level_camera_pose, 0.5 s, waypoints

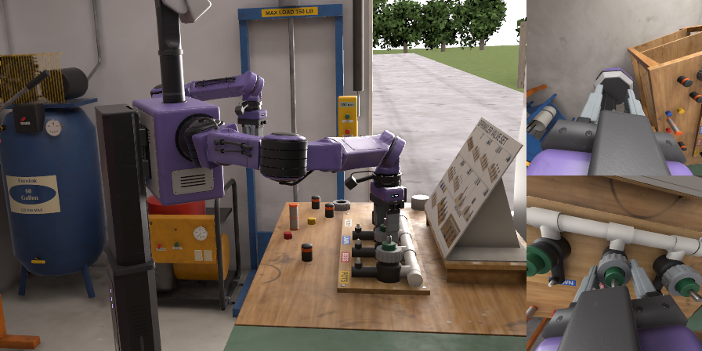R 283 482 1362, 0 100 0, 21 0 -98, 56. L -49 367 2012, 0 100 0, 79 0 -62, 41. Base. Camera 553, -1 23 97, 100 4 0
R571621591500600500521500402056 L488592753500600500579500438041 B500500500

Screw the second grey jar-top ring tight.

R571621591500600500425500434047
